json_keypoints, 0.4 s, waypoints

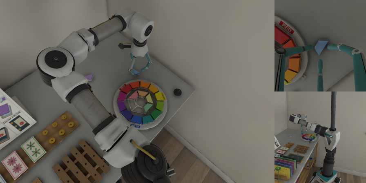R -64 -686 42, 0 1 -100, -76 -65 -1, 47, tips 0 -30 200, 26 15 200, -26 15 200. Base. Camera 152 -188 818, -20 -42 -88, -95 30 7
{"arm": {"points": [-64.8, -687.1, 162.2, -38.8, -664.0, 42.5, -89.7, -708.0, 41.9], "thumb": [0.0, -30.2, 199.8], "index": [26.1, 14.9, 200.0], "middle": [-25.9, 14.7, 199.8]}, "base": [0.0, 0.0, 0.000]}

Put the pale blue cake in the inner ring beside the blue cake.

{"arm": {"points": [-64.7, -688.0, 155.9, -38.7, -665.5, 36.1, -89.9, -709.5, 35.7], "thumb": [0.0, -31.1, 199.8], "index": [25.9, 14.8, 200.0], "middle": [-26.0, 14.8, 199.7]}, "base": [-0.1, 0.0, 0.000]}
